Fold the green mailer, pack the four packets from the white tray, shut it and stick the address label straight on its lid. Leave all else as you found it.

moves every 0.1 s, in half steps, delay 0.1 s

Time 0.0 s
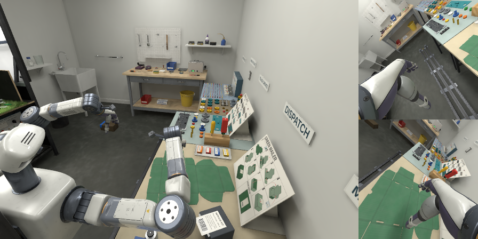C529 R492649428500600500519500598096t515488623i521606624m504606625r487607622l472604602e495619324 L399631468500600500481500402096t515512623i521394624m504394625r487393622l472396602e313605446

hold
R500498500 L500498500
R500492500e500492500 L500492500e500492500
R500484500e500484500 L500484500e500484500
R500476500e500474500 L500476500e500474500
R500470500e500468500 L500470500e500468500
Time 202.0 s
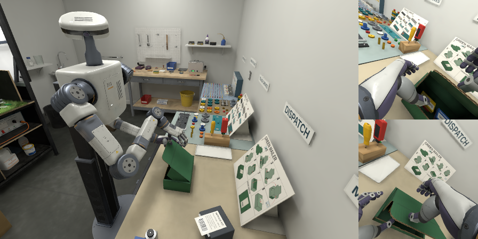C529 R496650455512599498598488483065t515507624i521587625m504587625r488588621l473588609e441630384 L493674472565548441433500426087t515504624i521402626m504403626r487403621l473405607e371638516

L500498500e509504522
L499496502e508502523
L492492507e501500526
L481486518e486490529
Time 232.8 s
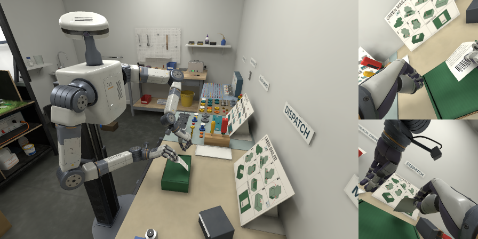C529 R493661437586550489550413493000t515541624i521552624m504553624r488551621l473551609e379645387 L507670467500600500401500514000t515460624i521449626m504450625r488449622l472410609e492578541

hold
hold
hold
hold
hold
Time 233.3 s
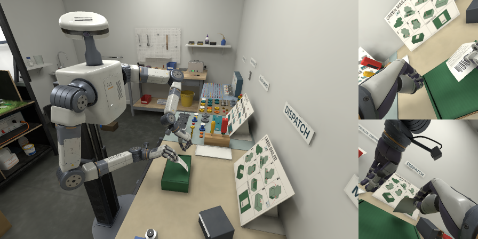C529 R493661436586550489550413493000t515541623i521552624m504554624r488551621l473551609e379645387 L507670467500600500401500514000t515460624i521449626m504450625r488449622l472410609e492578541

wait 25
Rt503505498
hold
hold
hold
hold
hold
hold
hold
hold
hold
hold
hold
hold
hold
hold
hold
hold
hold
hold
hold
hold
hold
hold
hold
hold
R499500502504502501500
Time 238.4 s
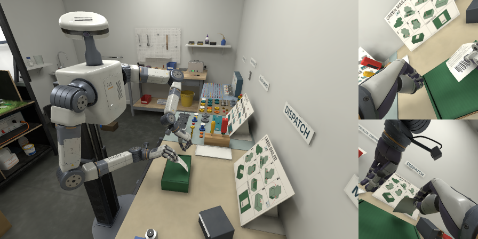C529 R493661436586550489550413493000t515541623i521552624m504553624r488551621l473551609e379645387 L507670467500600500401500514000t515460624i521449626m504450625r488449622l472410609e492578541

R497502500510504500500
R496504499518508499500
R497506498525512496500
R496504499530514497500
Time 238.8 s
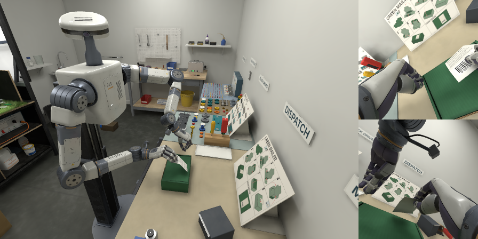C529 R492662436586551490549414484000t515541623i521552624m504553624r488551621l473551609e378646388 L507670467500600500401500514000t515460624i521449626m504450625r488449622l472410609e492578541

R496504499530514497500
R497504500524512498500
R497504500516508499500
R498502499507504500500
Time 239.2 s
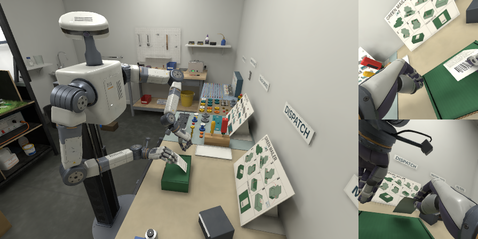C529 R491662436586551492545418465000t515541623i521552624m504553624r488551621l473551609e377646394 L507670467500600500401500514000t515460624i521449626m504450625r488449622l472410609e492578541

hold
hold
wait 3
R502498501
R500498503
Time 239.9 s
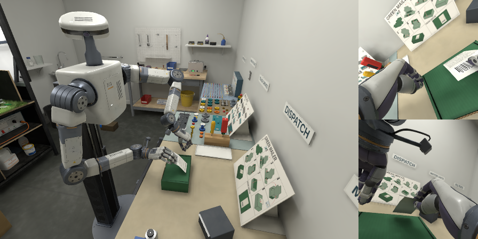C529 R491663436586551492545419463000t515541623i521552624m504553624r488551621l473551609e377646395 L507670467500600500401500514000t515460624i521449626m504450625r488449622l472410609e492578541

Ri500496499
hold
hold
hold
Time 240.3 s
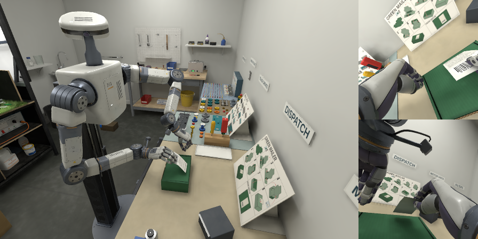C529 R491662437586551492545419463000t516541623i521552625m504553624r488551621l473551609e377646395 L507670467500600500401500514000t515460624i521449626m504450625r488449622l472410609e492578541

hold
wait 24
R500508500
R497518500503500500500
R492528501
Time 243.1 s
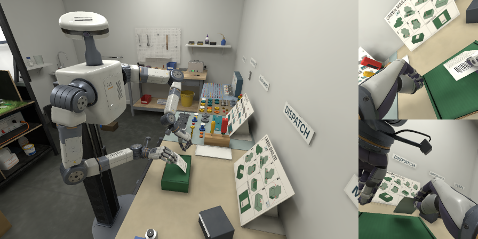C529 R491663437586551492545419463000t516541623i521552625m504553624r488551621l473551609e377646395 L507670467500600500401500514000t515460624i521449626m504450625r488449622l472410609e492578541

R486538502
R480542503500498500500
R478544503e503498492
R478544503e504500495
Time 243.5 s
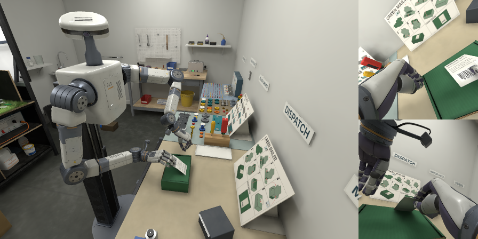C529 R489670437586551493545419462000t516541623i521552625m504553624r488551621l473551609e377646395 L507670467500600500401500514000t515460624i521449626m504450625r488449622l472410609e492578541

R482542501 L500500497
R486536502 L500500487
R493524502 L500500473
R497512500 L498502449
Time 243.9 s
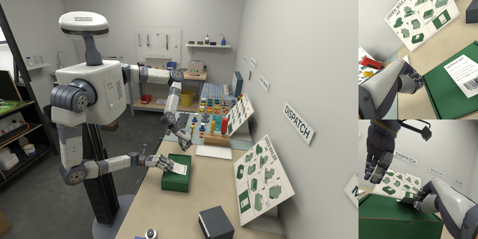C529 R485678437586551493545419462000t516541623i521552625m504553624r488551621l473551609e378646394 L507670467500600500401500513000t515460624i521449626m504450625r488449622l472410609e492578540

L499504429e513512432
Rt501506498i499494498m500497499 L497508418e512516421
Rt501508498 L494514418e507520420
Ri499493497m500496498 L491522423
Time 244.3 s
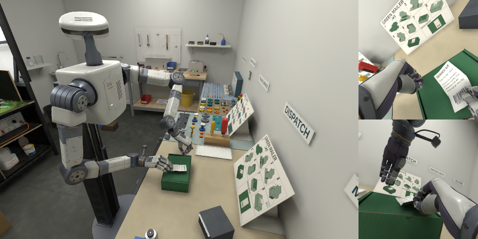C529 R485679438586551493545419462000t516542623i521552625m504554625r488551621l473551609e378646395 L507671454500600500401500514000t515460624i521449626m504450625r488449622l472410609e494580528

L490526427500500500500
R500502500 L490530437e488544446
L491532448e483552460
L494532468e484544478
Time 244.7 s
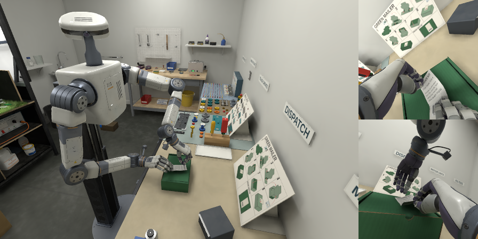C529 R484679438586551493545419462000t515543623i521552625m504554625r488551621l473551609e378646395 L505676440500600501401500513000t515460624i521449626m504450625r488449622l472410609e493587515

L496530485
L501522496
Rt501505498i499491496 L503516500i500502499
Lt502491497i500504498m500502499
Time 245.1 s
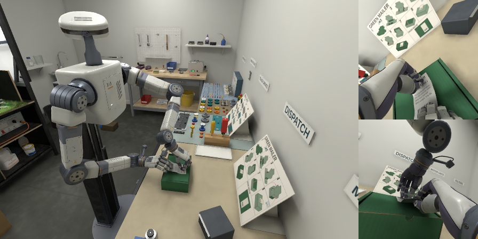C529 R484679438586551494545419462000t516544623i522553625m504553624r488551621l473551609e378646395 L504681435500600500401500514000t514460625i521450625m504450625r488449622l472410609e491594511

L502508501t502485494i499507497m500503498
Ri498490496
hold
Li500507497
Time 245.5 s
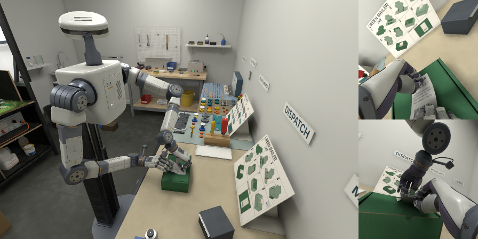C529 R484679438586551494545419462000t517544623i522554625m504553624r488551621l473551609e378646395 L504682435500600500401500514000t514458624i520450625m504451625r488449622l472410609e491594511

R501500498500500500500t500505498i499489496 L502506504
hold
R501502498t500505498
Rt500506498m500498499
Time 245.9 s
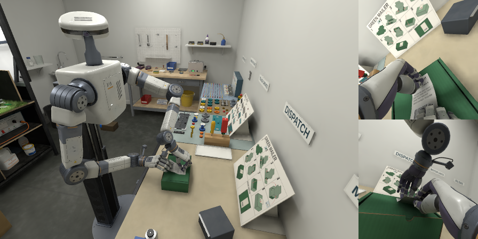C529 R484678438586550494545419462000t516543623i521553625m504553624r488551621l473551609e378646395 L504682435500600500401500513000t514458623i521451625m504451625r488449622l472410609e491594511

R501500498i499491496
hold
Lt502488496i499506498
Lt502489495
hold
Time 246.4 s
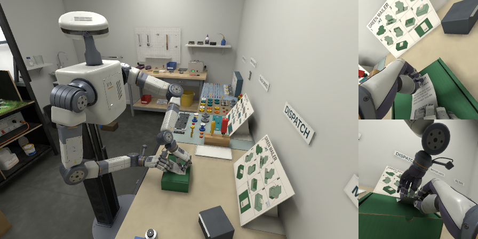C529 R484678438586550494545419462000t516543623i521552625m504552624r488551621l473551609e378646395 L504682435500600500401500513000t514458623i521451625m504451625r488449622l472410609e491594511

Rt499506497 Li500505498
Lt502489495
Li500504498m500502499
Ri499492497
Rt500503499i500496498m500499500 Lt501496498i500500499m500501500
R500504500t500499500i500501500m500499500 Lt500500499i500498501m500499501
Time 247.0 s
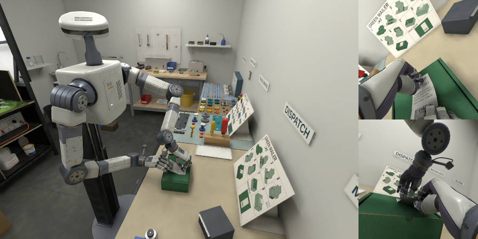C529 R485678438586550494545419462000t516542623i521552625m504552624r488551621l473551609e378646395 L504682435501600500401500513000t514458623i522451625m504451624r488449622l472410609e491594511

R498506499t500497500i500503500m500502500r500502500l500502500
Rt499495500i500505500m500504500r500504500l500504500
Rt499489501i500509500m500509500r500512500l500509500 L500506500t500498500m500500499
R500502500t498480502i500514500m500513501l500518500 Lm500500499
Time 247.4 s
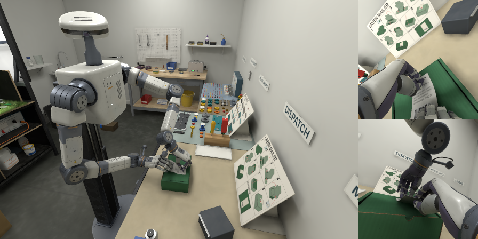C529 R485679438586550494545419462000t517543622i522556625m504554624r488553621l473552609e378646395 L504682435500600500401500513000t514461623i522451625m504451625r488449622l472410609e491594511

Rt497477502i500510500m500511501r500510500l500514500 Lm500501500
Rt499490501r500508501l500510500 Lm500500501
Rt500500501
Ri499500500
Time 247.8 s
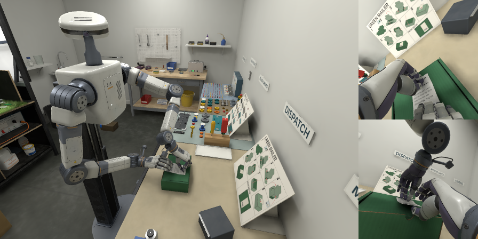C529 R484679438586550494545419462029t515524624i522568625m504567625r488565621l473569609e378646395 L504682435501600500401500513000t513461623i522451625m504451625r488449622l472410609e491594511

Lt501497499
hold
R500496500 Li500499500
hold
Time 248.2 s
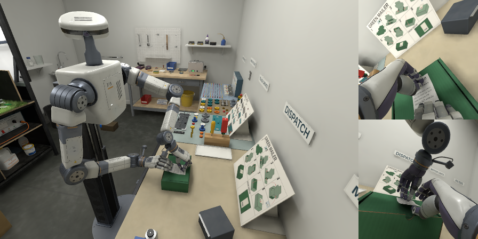C529 R484679438586551494545419462027t515526625i521568625m504568625r488568622l473570609e378646395 L504682435500600500401500513000t514460623i522451625m504451625r488449622l472410609e491594511

R500496500
R501496498
hold
R500498500
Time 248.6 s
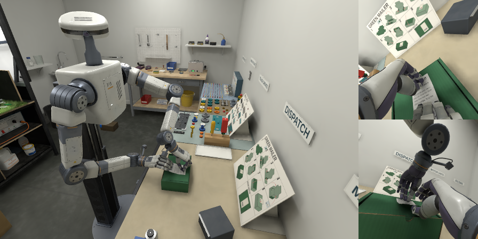C529 R484678438586550494545419462027t515526625i521568625m504568625r488568622l473570609e377646394 L504682435500600500401500514000t514460623i522451625m504451625r488449622l472410609e491594511

hold
R500500500
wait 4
R501502498
hold
hold
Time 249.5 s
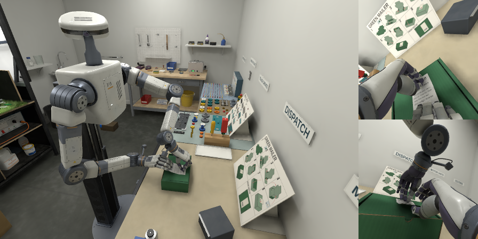C529 R484678438586551494545419462027t515526625i521568625m504568625r488568622l473570609e377646394 L504682435500600500401500514000t514460623i522451625m504451625r488449622l472410609e491594511

Lt501497499
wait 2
R496500499
R487500500
R472498504
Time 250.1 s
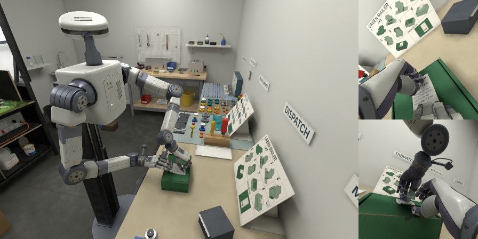C529 R484678438586551494545419462027t515526625i521568625m504568625r488569622l473570609e377646394 L504682435500600500401500514000t514460623i522451625m504451625r488449622l472410609e491594511

R461496506499500502500
R451498506498500503500
R448504506494496505500
R454510505484492511500
